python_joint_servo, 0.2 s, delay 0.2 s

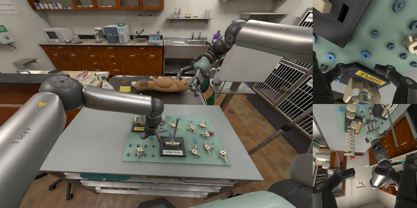R joints 131 48 -129 81 -52 73 -47, 566 -226 368, -14 76 -64, -98 -19 0, 40, tips 0 -30 129, 23 96 135, 0 28 130, -23 96 135. L joints 99 -2 -113 95 -70 -7 115, 500 -49 44, 24 5 -97, -32 95 -3, 38, tips 0 29 129, 23 -103 129, 0 -27 131, -23 -102 129. Torso joints 782. Base. Camera 138 -17 636, 73 -13 -67, -18 -98 0
right.servo_j([2.287, 0.842, -2.245, 1.411, -0.915, 1.269, -0.813])
right.gripper.move(0.040)
right.move_thumb(0.000, -0.030, 0.129)
right.move_index(0.023, 0.096, 0.135)
right.move_middle(0.000, 0.028, 0.130)
right.move_ring(-0.023, 0.096, 0.135)
left.servo_j([1.731, -0.032, -1.980, 1.659, -1.219, -0.114, 2.011])
left.gripper.move(0.038)
left.move_thumb(0.000, 0.029, 0.129)
left.move_index(0.023, -0.103, 0.129)
left.move_middle(0.000, -0.027, 0.131)
left.move_ring(-0.023, -0.102, 0.129)
torso.move(0.782)
base.move(0.000, 0.000, 0.000)

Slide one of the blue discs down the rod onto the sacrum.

right.servo_j([2.287, 0.842, -2.246, 1.410, -0.915, 1.270, -0.814])
right.move_index(0.023, 0.100, 0.131)
right.move_middle(0.000, 0.028, 0.131)
right.move_ring(-0.023, 0.100, 0.131)
left.servo_j([1.682, -0.043, -2.012, 1.632, -1.189, -0.154, 1.989])
left.move_thumb(0.000, 0.029, 0.130)
left.move_index(0.023, -0.103, 0.130)
